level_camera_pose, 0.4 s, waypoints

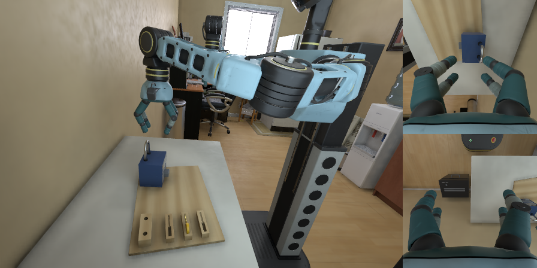R 42 107 848, 0 100 0, 6 0 -100, 112, tips 19 -66 131, 19 66 131, -19 66 131, -19 -66 131. L -112 205 505, -1 100 0, -100 -1 -4, 44, tips 18 30 131, 19 -31 131, -19 -31 131, -19 30 131. Base. Camera 394, 4 39 92, 100 -9 0
R510527462500600500506500400112t500500500i500500500m500500500r500500500 L472551376499600500400499496044t500500500i500500500m500500500r500500500 B500500500

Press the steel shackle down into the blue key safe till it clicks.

L482548378500600500400500496045t500501500m500499500r500501500
